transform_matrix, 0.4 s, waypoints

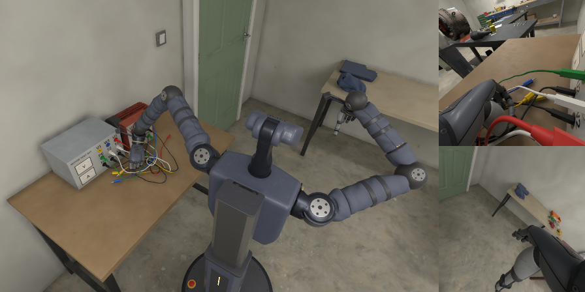R 505 -186 397, 0 0 -100, 100 0 0, 96, tips 15 -12 123, 21 106 124, 4 106 125, -13 107 122, -28 104 102. L 60 673 23, -24 24 -94, 71 71 0, 0, tips 17 -39 106, 19 -51 108, 7 -43 69, -10 -40 62, -21 -40 56. Base. Camera -583 -149 1107, 66 32 -68, 49 -87 7
right matrix: 0.000 1.000 -0.001 0.505 1.000 0.000 0.000 -0.186 0.000 -0.001 -1.000 0.397; gripper: 0.096; thumb: 0.015 -0.012 0.123; index: 0.021 0.106 0.124; middle: 0.004 0.106 0.125; ring: -0.013 0.107 0.122; little: -0.028 0.104 0.102
left matrix: -0.665 0.709 -0.235 0.060 0.667 0.705 0.240 0.673 0.336 0.003 -0.942 0.023; gripper: 0.000; thumb: 0.017 -0.039 0.106; index: 0.019 -0.051 0.108; middle: 0.007 -0.043 0.069; ring: -0.010 -0.040 0.062; little: -0.021 -0.040 0.056
base: 0.000 0.000 0.000

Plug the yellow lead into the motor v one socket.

right matrix: 0.000 1.000 -0.001 0.506 1.000 0.000 0.000 -0.186 0.000 -0.001 -1.000 0.397
left matrix: -0.706 0.668 -0.233 0.086 0.634 0.744 0.210 0.664 0.314 0.001 -0.949 0.046; thumb: 0.019 -0.053 0.098; index: 0.022 -0.038 0.098; middle: 0.007 -0.043 0.065; ring: -0.010 -0.041 0.058; little: -0.021 -0.040 0.053
